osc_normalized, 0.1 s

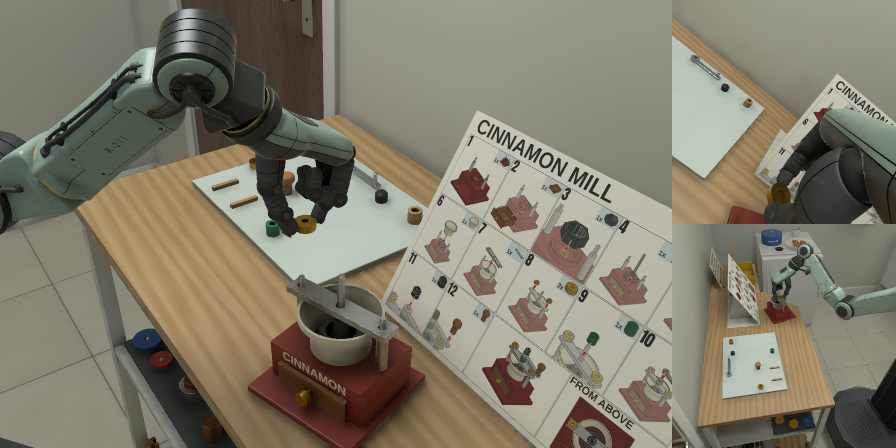R 496 -519 199, 1 0 -100, 100 -10 1, 10, tips 20 36 148, 21 77 150, 8 54 76, -14 51 67. Base. Camera 47 -1087 668, 55 63 -55, 75 -66 0

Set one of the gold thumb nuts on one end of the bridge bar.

[-0.049, -0.049, -0.052, 0.000, -0.004, -0.006, 1.00, 0.000, 0.000, 0.000, 0.000, 0.000, 0.000, 0.000, 0.000, 0.000, 0.000, 0.000, 0.000, 0.000, 0.000, 0.000]
